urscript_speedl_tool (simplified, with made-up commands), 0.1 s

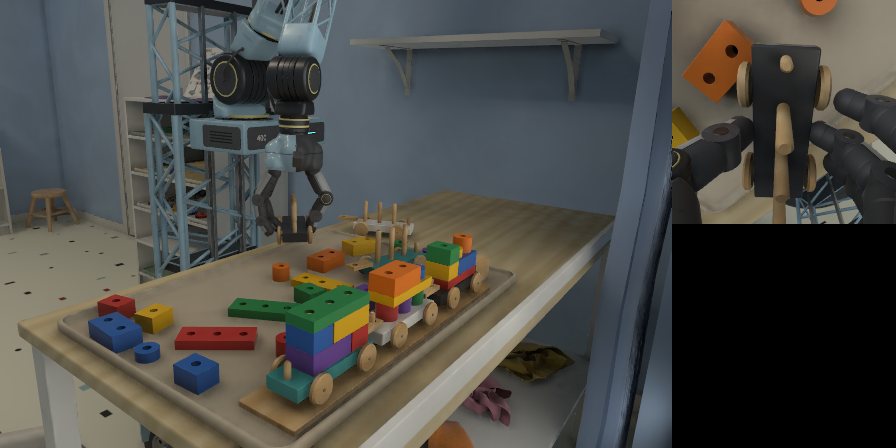R -80 267 1007, -1 100 -1, -99 -1 -10, 43, tips 0 -36 176, 30 48 178, 0 30 179, -30 48 178. Base. Camera 357, 1 26 97, 100 -2 0

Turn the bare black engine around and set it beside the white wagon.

speedl(in_tool([-0.139, -0.058, 0.004, 0.02, 0.01, 1.63]), a=5)
rq_move(209)
set_thumb([0.000, 0.000, 0.000])
set_index([0.000, 0.000, 0.000])
set_middle([0.000, 0.000, 0.000])
set_ring([0.000, 0.000, 0.000])
set_base([0.000, 0.000, 0.00])
